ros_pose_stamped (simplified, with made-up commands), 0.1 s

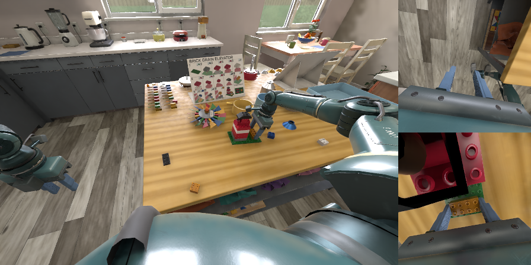R 503 -484 831, 4 16 -99, 97 -23 0, 62. L 417 295 930, 0 1 -100, -17 -99 -1, 41. Base. Head -20 44. Camera 107 -28 1336, 68 -25 -69, -34 -94 0
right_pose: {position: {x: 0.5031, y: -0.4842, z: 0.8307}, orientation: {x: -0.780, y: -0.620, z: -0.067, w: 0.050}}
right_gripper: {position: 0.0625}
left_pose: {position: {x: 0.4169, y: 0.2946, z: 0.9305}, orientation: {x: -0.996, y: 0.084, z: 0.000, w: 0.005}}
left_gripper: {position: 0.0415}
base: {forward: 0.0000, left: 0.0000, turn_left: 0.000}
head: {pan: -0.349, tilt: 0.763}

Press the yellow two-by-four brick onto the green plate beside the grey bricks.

right_pose: {position: {x: 0.5031, y: -0.4843, z: 0.8237}, orientation: {x: -0.780, y: -0.620, z: -0.067, w: 0.051}}
right_gripper: {position: 0.0525}
left_pose: {position: {x: 0.4169, y: 0.2943, z: 0.9306}, orientation: {x: -0.996, y: 0.084, z: 0.000, w: 0.005}}
base: {forward: -0.0001, left: 0.0001, turn_left: 0.000}
